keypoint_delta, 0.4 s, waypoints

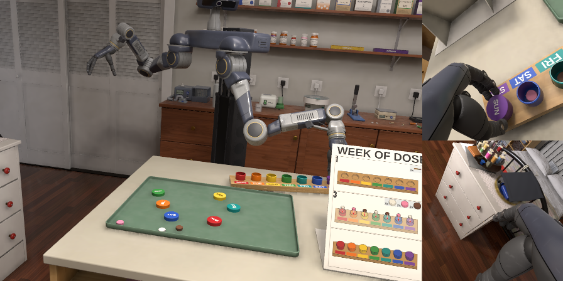R -523 189 1759, 0 100 0, -94 0 -35, 96, tips 15 -12 123, 21 106 124, 4 106 125, -13 107 122, -28 104 102. L 475 441 1194, 0 100 0, -7 0 100, 38, tips 15 -18 125, 24 -71 125, 7 -71 125, -10 -40 66, -21 -39 59. Base. Camera 1290, 2 27 96, 100 -7 0

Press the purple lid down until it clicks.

R500500500501500500501500500t500500500i500500500r500500500 L500499501501501481499501515t501486498i500507499m499504498r500500497l501500497 B499499500
